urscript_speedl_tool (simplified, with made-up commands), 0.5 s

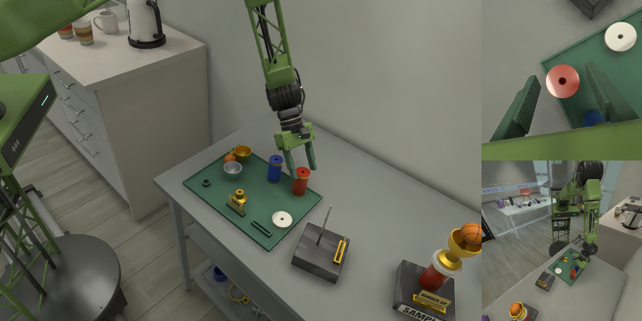R 215 669 686, 31 81 -49, -84 0 -54, 65. Base. Camera 766, 3 67 74, 100 -4 0

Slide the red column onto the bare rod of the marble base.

speedl(in_tool([-0.013, 0.000, 0.034, 0.00, 0.00, 0.00]), a=5)
rq_move(96)
set_base([0.000, 0.000, 0.000])
